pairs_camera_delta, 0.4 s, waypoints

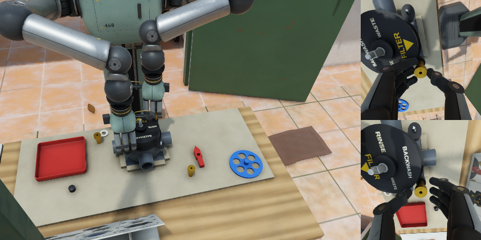R -182 69 985, -5 67 74, 21 73 -65, 37, tips 0 -28 145, 23 26 147, 0 26 147, -23 26 147. L -96 -35 1086, -4 68 74, 5 -73 68, 22, tips 0 20 145, 23 -16 146, 0 -20 147, -23 -14 146. Base. Camera 930, 4 -68 -73

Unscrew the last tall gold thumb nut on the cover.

R: position x=+0 y=+0 z=+0 grip=-11 thumb thumb_x=+0 thumb_y=+5 thumb_z=+0 index index_x=+0 index_y=-5 index_z=+0 middle middle_x=+0 middle_y=-6 middle_z=+0 ring ring_x=+0 ring_y=-5 ring_z=+0 | L: position x=+0 y=+1 z=+0 grip=+1 thumb thumb_x=+0 thumb_y=+1 thumb_z=+0 index index_x=+0 index_y=-1 index_z=+0 middle middle_x=+0 middle_y=-1 middle_z=+0 ring ring_x=+0 ring_y=-1 ring_z=+0 | base forward=+0 left=+0 turn_left=+0.0
